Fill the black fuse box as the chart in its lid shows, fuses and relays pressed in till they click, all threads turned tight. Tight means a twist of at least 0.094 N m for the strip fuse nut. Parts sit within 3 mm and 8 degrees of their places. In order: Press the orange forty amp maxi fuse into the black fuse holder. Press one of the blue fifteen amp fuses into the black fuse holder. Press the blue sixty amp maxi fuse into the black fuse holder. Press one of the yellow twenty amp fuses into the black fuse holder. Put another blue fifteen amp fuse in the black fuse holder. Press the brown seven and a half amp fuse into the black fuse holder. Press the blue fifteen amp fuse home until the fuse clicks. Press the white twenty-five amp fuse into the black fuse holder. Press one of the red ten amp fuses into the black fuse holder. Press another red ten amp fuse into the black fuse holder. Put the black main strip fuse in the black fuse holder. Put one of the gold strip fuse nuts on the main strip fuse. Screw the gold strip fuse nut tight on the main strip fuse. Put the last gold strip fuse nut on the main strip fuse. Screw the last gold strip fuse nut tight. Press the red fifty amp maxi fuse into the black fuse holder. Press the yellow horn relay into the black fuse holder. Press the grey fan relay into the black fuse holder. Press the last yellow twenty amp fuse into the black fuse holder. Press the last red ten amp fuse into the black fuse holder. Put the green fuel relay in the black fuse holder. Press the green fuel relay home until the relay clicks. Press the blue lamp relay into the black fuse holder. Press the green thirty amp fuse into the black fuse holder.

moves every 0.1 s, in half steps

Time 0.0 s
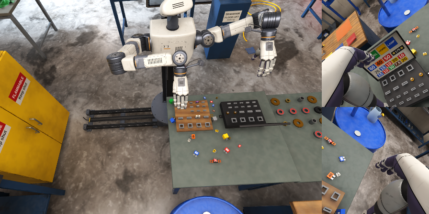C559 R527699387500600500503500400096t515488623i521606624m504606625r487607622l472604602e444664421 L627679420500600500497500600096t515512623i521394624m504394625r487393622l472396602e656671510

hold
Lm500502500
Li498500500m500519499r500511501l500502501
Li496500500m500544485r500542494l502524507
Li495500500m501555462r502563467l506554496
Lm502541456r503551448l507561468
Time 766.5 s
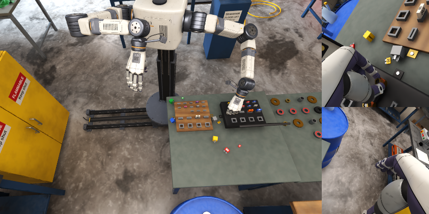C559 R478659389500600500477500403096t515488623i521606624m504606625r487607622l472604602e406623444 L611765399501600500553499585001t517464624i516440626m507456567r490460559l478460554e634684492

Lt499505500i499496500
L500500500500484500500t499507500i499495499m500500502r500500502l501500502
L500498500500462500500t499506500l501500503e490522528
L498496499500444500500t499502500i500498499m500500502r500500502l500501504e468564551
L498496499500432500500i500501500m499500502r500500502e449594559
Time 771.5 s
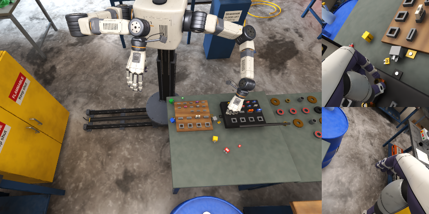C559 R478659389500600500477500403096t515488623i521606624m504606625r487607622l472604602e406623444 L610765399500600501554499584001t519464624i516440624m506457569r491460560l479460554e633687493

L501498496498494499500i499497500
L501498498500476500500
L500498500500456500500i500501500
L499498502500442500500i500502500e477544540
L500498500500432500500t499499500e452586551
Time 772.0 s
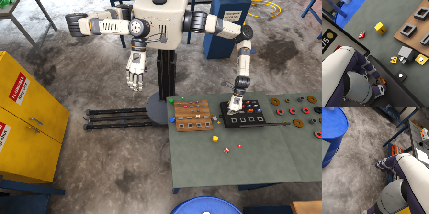C559 R478659389500600500477500403096t515488623i521606624m504606625r487607622l472604602e406623444 L610765399500600501523499597003t518466624i516439624m506456569r491460561l479460555e631689498

L500496500499428502500
L500496500500438500500
L501498498500452500500i500501500
L500500497500472500500
hold
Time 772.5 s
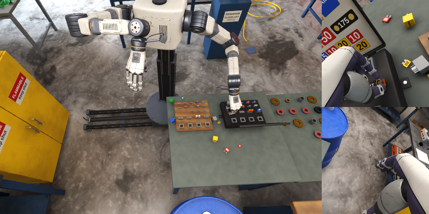C559 R477659389500600500477500403096t515488623i521606624m504606625r487607622l472604602e406623444 L610764399498600500480500598003t517466624i516440625m506456569r491460561l479460555e618708505

L500500500
Lt500499499
hold
Lt500499499
L500502500500494500500
L500502500500484500500t500498500
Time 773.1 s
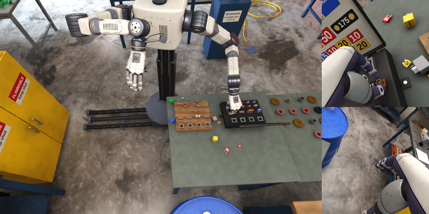C559 R478659389500600500477500403096t515488623i521606624m504606625r487607622l472604602e406623444 L610764399499600500479499598003t518466623i516440625m506456569r491460561l479460555e618709505

L500502500501470498500
L500502500501456498500
L500502500500446497500
L500502500500442497500t501499500
L498502499498442499500i500502499
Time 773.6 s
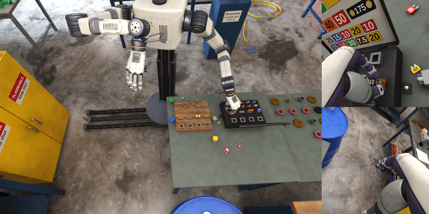C559 R477659389500600500477500403096t515488623i521606624m504606625r487607622l472604602e406623444 L610764399500600500442500581003t517466624i516439625m506456569r491460561l479460555e605722502

L500504500500444500500
L502504501501452498500
L503502503501462498500t498501500i499498501m500500503r500500502l500500503
L503502505501476498500t497501500i499496501m500500505r499500505l500501505
Lt498494498i500501500m500500503l500501503
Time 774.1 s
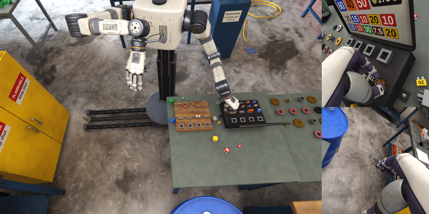C559 R477659389500600500477500403096t515488623i521606624m504606625r487607622l472604602e406623444 L610764399500600499415501553002t517466624i516440624m507457572r490460563l478461557e594730495

L503504503t500488496i501508497m500500498r500499500l501500499
L503504500502504501500t501484495i502513496r500500497
L503504500500520500500t501486495m500500497r500500497l501499497e526484516
L502504501500546500500m500500497r500500497l501499498
L502504501500572500500m500500497r500500497l500500498
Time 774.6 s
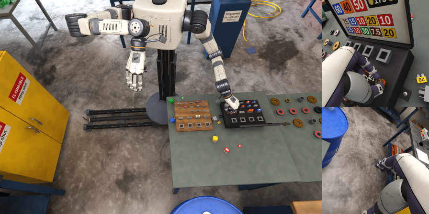C559 R477659389500600500477500403096t515488623i521606624m504606625r487607622l472604602e406623444 L610764399501600500423501564000t516463623i516441624m507456569r490460562l479460556e598727498

L503504500502592501500m500500497l500500498
L503504500502602501500m500500497r500499497l500500498
L501504498500606500500e616372508
L500504500499598502500m500500497r500499498l500499498
L500504500499584502500
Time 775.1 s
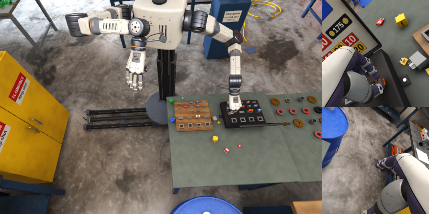C559 R478659389500600500477500403096t515488623i521606624m504606625r487607622l472604602e406623444 L610764399501600500500500600000t517463623i516441624m507456565r490459558l479460553e625700503

L500504500500574503500t499487496m500499498r500499498e565390447
L501504498500566500500t497493498i501507498l500499499e537432453
L504504498499558502500t497495499i501506498m500499501r499499500e509486471
L503504497499542502500t497493498i501507498l500500501
L504502495499522502500i501508497
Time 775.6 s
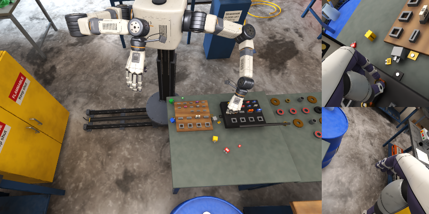C559 R477659389500600500477500403096t515488623i521606624m504606625r487607622l472604602e406623444 L610765400500600500552500586000t518462623i516441624m507455564r490458557l478458551e633687494

L504502495t498496499i500504499l501500500
Lt500501500i500499500m500500499r501500499l500500499
L504502495498498499500t499503500i500497500
hold
L503500497500482500500
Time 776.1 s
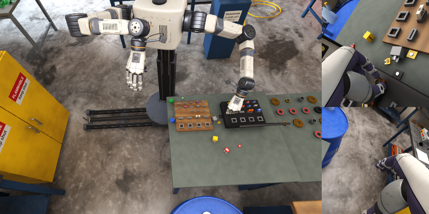C559 R477659389500600500477500403096t515488623i521606624m504606625r487607622l472604602e406623444 L610765400500600500553500585002t519465624i516439624m507455563r491458556l478459551e633687494

L501500498500460500500
L498498499500444500500i500501500e491516529
L497496500500436500500
L498496499498432499500i500502500
L501496498498436499500
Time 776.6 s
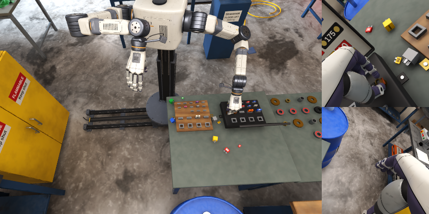C559 R477659389500600500477500403096t515488623i521606624m504606625r487607622l472604602e406623444 L610764399500600500507500600003t518465623i516438625m507455563r491458556l478459551e628695502

L501496498498444499500i500502500
L501498498498466499500
L501500498500488500500
Lt500503500i500499500m500500502r500501502l500500501
hold
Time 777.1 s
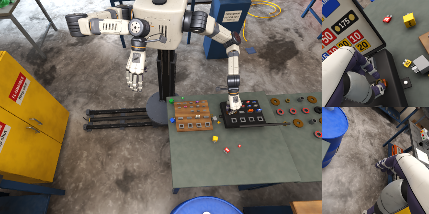C559 R477659389500600500477500403096t515488623i521606624m504606625r487607622l472604602e406623444 L610764399500600500480500598003t518465623i516440625m507455564r491458557l478459551e620706504

L500502500500500500500l501500501
L499506502500498500500t498502500i499499500m500501505r500502503l501502503
L497510500500494500500t497499501i499500501m499501509r499501508l501502508
Lt498498501i500502501
L500504500t499497501i500503501l500500504
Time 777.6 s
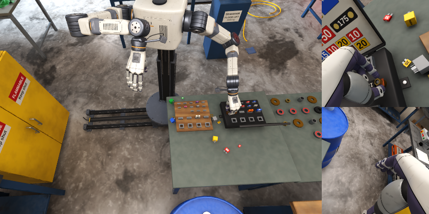C559 R478659389500600500477500403096t515488623i521606624m504606625r487607622l472604602e406623444 L610765399500600500477500597005t515467624i515438626m506457573r490460565l479461559e619708504

Lt500496500i501505500
Lt500495500i501506500
Lt500496499i501506499
Lt501485494i502517493m500500498r500500498l501500498
Lt503474489i505527487m500500497r500500497
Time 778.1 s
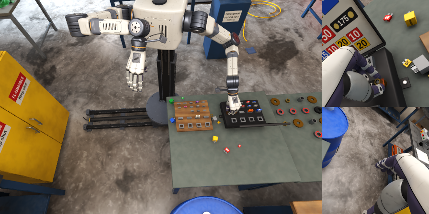C559 R478659389500600500477500403096t515488623i521606624m504606625r487607622l472604602e406623444 L610765399500600500477500597001t515465625i516441626m506456574r490460566l479461559e619708504

Lt503470486i506531484l501500497
L500498500500510500500t503470486m500500497r500500497
L500498500500522500500m500500497r500500497l501500498
L500500500500538500500m500500497l500500498
L499500502500550500500m500500497r500500497l500500498
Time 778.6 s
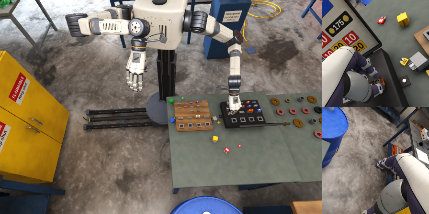C559 R478659389500600500477500403096t515488623i521606624m504606625r487607622l472604602e406623444 L610766399500600500493500600000t516464624i516442626m506456569r490460561l479461555e624702503

L499500502500548500500
L500500500502540501500m500500497r500499497l500499498
L499498502502526501500
Lt500474489i505526487
L499500502500502500500t499489496i502512496m500500501r500501500
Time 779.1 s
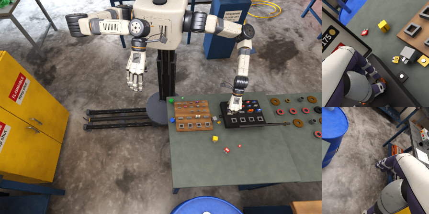C559 R478659388500600500477500403096t515488623i521606624m504606625r487607622l472604602e406623444 L610766399500600500523500597000t519464624i516442626m506456565r490459558l478460553e632687497

Lt499501500i500499500r500501501l500501501
L499496502t500503500i500497500
Lt499505500i499496500
L500496500t498506500i499495499m500500502r500500503l500500502
Lt498504500m500499503l501501503
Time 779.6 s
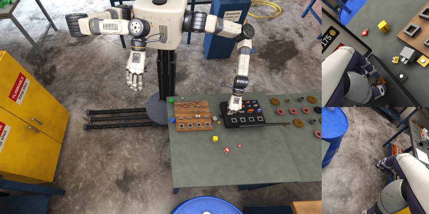C559 R477659389500600500477500403096t515488623i521606624m504606625r487607622l472604602e406623444 L610765399500600500523500597007t518469624i515437626m506456567r490461559l478461554e632687498

Lt498502500i500498500m500499503r500500503
Lm500500502r500500502l501501503
Lt499500500i500501500m500500502r500500502
L498500499500492500500m500500502r500500502
L498500499500484500500m500500502r500500502l500500501
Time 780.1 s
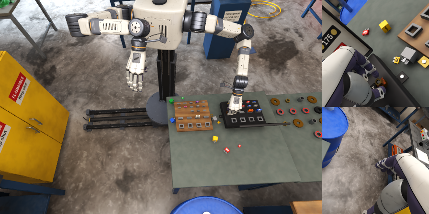C559 R478659389500600500477500403096t515488623i521606624m504606625r487607622l472604602e406623444 L610765399500600500519500598010t516471624i515435625m506455571r490461564l479462558e632688498

L500500500500476500500
L500498500500470500500m500500501r500499501l500499501
L500500500500472500500m500501501r500499501
L498502499500478500500t499497500i500503500m500501502l500499501
L500504500500488500500t499496500i500505500
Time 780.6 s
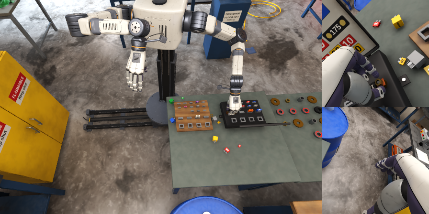C559 R478659389500600500477500403096t515488623i521606624m504606625r487607622l472604602e406623444 L610765399500600500496500600007t515469624i515437625m506456573r490460566l479461559e626698502

Lt500496500
Lt500496500i501505500
Lt500496500i501505500
Lt500498500i500501500
Lt501492497i502510496m500500499l500500499
Lt502480492i503521491m500500497r500500497l500500497
